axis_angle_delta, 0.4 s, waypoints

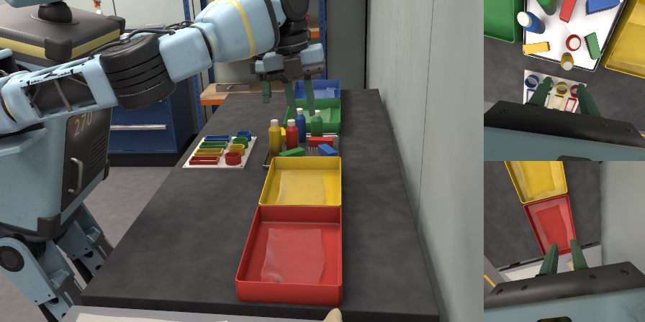R 604 -116 321, 13 -1 -99, 99 -4 13, 24. L 479 423 198, -1 1 -100, -2 -100 -1, 50. Base. Camera 632 -1043 618, -16 91 -39, 99 13 -8

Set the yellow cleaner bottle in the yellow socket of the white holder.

right position: 0.0 0.0 0.0
left position: 2.0 -0.5 -6.1; rotation: 0.35 -0.08 -0.93 0.1
base: 0.0 0.0 0.0
